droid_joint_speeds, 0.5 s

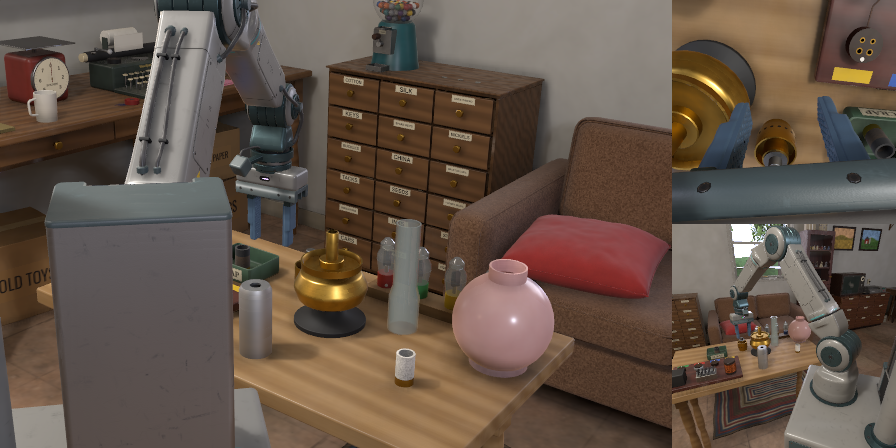R joints 19 31 -5 97 4 51 12, 548 -203 927, 1 0 -100, 61 79 1, 51. Torso joints 483. Base. Camera -781 -8 1460, 91 -21 -36, -21 -98 3

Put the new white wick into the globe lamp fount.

[0.25, -0.29, -0.13, 0.53, 0.05, -0.23, -0.15, 0.51, 0.000, 0.000, 0.000, 0.000]
